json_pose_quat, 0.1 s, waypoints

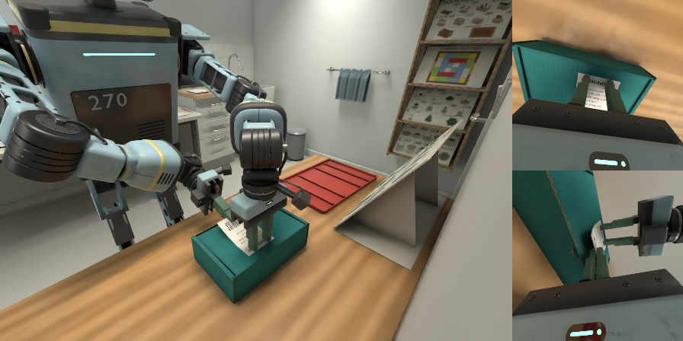R 498 44 87, 96 -3 -28, 28 -1 96, 0. L 594 43 84, 1 0 -100, -2 -100 0, 30. Base. Camera 854 -231 442, -63 63 -45, 71 71 1
{"right": {"position": [0.498, 0.044, 0.087], "rotation": [0.429, 0.577, 0.556, 0.418], "gripper": 0.000}, "left": {"position": [0.594, 0.043, 0.084], "rotation": [0.002, -1.000, 0.012, -0.004], "gripper": 0.030}, "base": [0.000, 0.000, 0.000]}

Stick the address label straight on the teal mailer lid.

{"right": {"position": [0.499, 0.044, 0.090], "rotation": [0.430, 0.576, 0.555, 0.420], "gripper": 0.012}, "left": {"position": [0.594, 0.043, 0.080], "rotation": [0.003, -1.000, 0.012, -0.002]}, "base": [0.000, 0.000, -0.001]}
